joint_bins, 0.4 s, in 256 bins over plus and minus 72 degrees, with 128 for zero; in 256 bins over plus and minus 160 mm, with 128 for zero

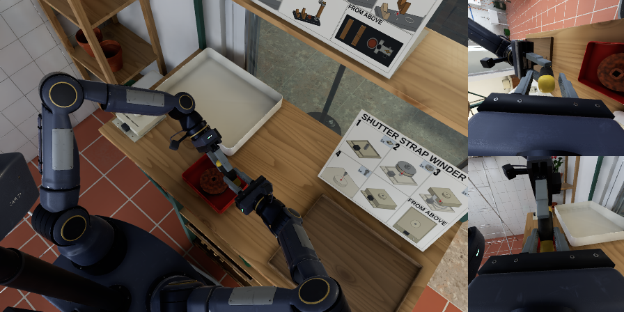R joints 50 40 40 117 55 46 38, 439 -98 206, 26 95 -18, 97 -26 0, 31. L joints 3 44 25 93 26 53 -14, 446 -66 222, -22 -80 -55, 14 53 -84, 52. Torso joints 573. Base. Camera 72 -339 1157, 40 25 -88, 53 -85 0

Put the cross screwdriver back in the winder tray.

131 124 124 127 122 134 130 1 136 119 127 122 126 146 129 123 128 128 128 128
